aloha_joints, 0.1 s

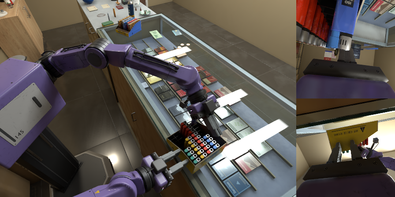R joints 102 22 63 75 68 -6 -138, 711 43 70, 61 76 -24, -78 63 0, 30. L joints 116 2 1 40 61 -49 -56, 809 160 96, 63 -50 -59, 62 78 0, 1. Torso joints 758. Camera 713 -196 610, -26 63 -74, 94 33 -5
[2.022, 0.041, 0.022, 0.695, 1.064, -0.847, -0.973, 0.02, 1.783, 0.389, 1.099, 1.314, 1.179, -0.109, -2.414, 0.32, 0.758]

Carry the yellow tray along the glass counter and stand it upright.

[2.240, 0.123, -0.010, 1.008, 1.129, -0.797, -1.133, 0.03, 1.751, 0.367, 1.236, 1.371, 1.132, 0.030, -2.492, 0.32, 0.756]
